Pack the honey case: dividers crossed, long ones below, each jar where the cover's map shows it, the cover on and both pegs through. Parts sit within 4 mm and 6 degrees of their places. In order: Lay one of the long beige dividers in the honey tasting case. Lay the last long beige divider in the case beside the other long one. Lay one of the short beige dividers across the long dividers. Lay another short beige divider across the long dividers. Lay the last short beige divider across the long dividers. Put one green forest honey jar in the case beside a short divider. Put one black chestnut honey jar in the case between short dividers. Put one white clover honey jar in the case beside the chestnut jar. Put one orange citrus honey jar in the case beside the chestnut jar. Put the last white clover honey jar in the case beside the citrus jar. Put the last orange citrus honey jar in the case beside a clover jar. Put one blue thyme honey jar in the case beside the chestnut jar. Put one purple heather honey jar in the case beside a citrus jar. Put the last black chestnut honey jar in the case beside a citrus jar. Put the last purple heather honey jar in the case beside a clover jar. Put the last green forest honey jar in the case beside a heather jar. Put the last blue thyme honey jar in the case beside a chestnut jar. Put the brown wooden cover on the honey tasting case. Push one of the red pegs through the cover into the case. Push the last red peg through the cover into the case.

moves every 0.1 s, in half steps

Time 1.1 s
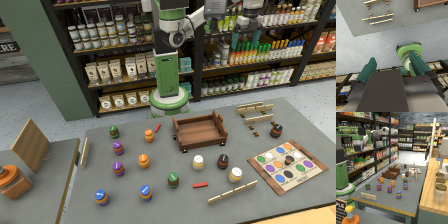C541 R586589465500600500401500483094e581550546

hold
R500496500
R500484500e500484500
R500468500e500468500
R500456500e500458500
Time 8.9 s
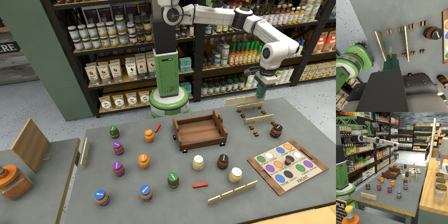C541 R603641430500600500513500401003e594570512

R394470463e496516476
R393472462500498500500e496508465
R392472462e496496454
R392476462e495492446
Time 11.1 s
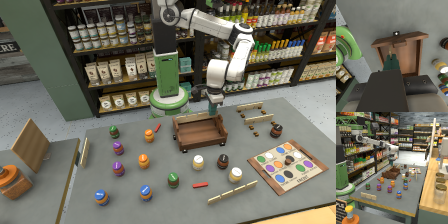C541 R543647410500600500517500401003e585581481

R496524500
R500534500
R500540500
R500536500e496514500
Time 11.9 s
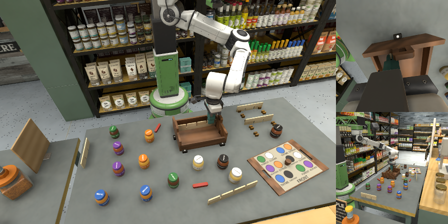C541 R543661410500600500517500401003e583588481

R500520500
R500510500
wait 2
R498500501500500500513
hold
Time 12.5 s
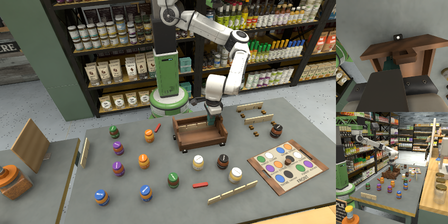C541 R543663410500600500517500401003e582590481

hold
hold
R500500500
hold
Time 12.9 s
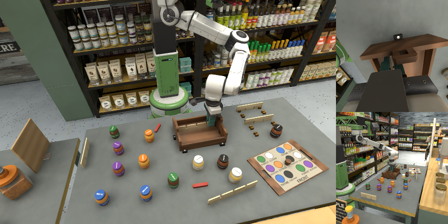C541 R542663410500600500517500401016e582590481

R500492500
R501476497
R504460483500498500506e502474484
R510446457500496500500e496466465
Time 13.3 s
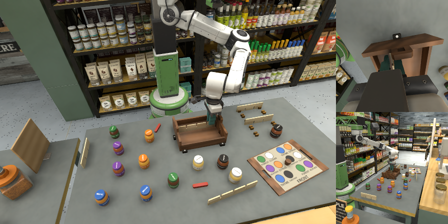C541 R543660410500600500517500401016e583587480

R513448427500494500500e485468443
R517466404500490500500e470480428
R521482392500488500500e458486418
R523492387500488500500e448490415
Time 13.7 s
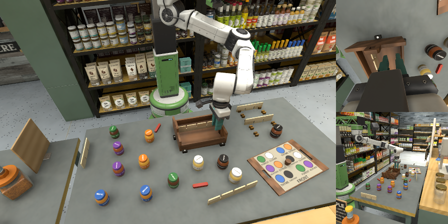C541 R546651390499600500523501403022e577582466

R521498392499488498500e442490418
R519502404497490499500e443488424
R516500424497492499500
R511500448
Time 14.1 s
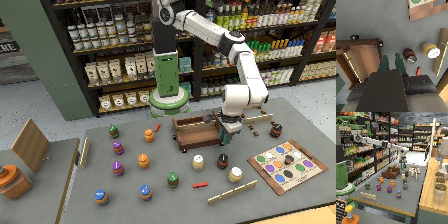C541 R550651372499600500530501405022e565580451

R506502472
hold
hold
hold
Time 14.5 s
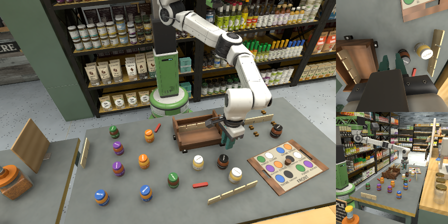C541 R551651367500600500531500405022e562580448

R500500500 B501500500
B506499500
B512497500
B518495500
